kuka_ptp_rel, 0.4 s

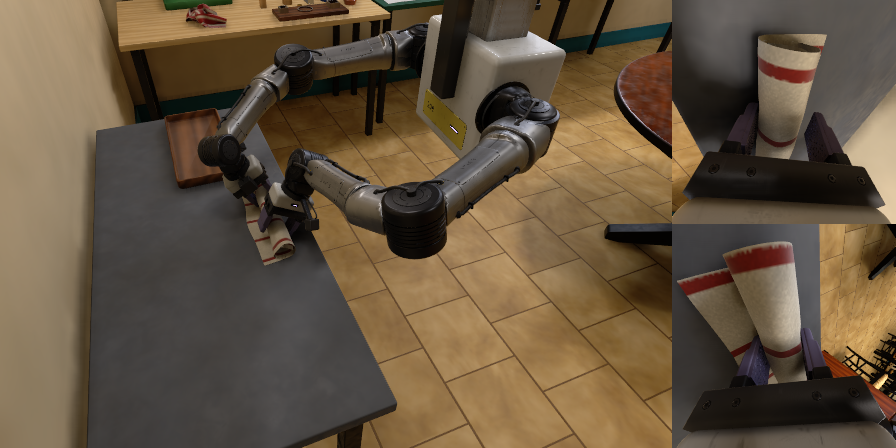R joints 88 6 -106 54 120 -97 -45, 565 -30 29, -50 0 -87, -87 -1 50, 39. L joints 88 31 -103 108 53 -73 -3, 560 101 31, 50 1 -87, 87 1 50, 58. Torso joints 266. Camera 671 868 738, -24 -70 -68, -95 32 1

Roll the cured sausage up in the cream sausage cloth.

R: PTP_REL {A1 0.07, A2 0.08, A3 0.12, A4 0.17, A5 0.07, A6 -0.12, A7 0.11}
R: GRIP(58.2)
L: PTP_REL {A1 -0.17, A2 0.04, A3 -0.03, A4 0.08, A5 -0.24, A6 0.04, A7 0.14}
L: GRIP(15.4)
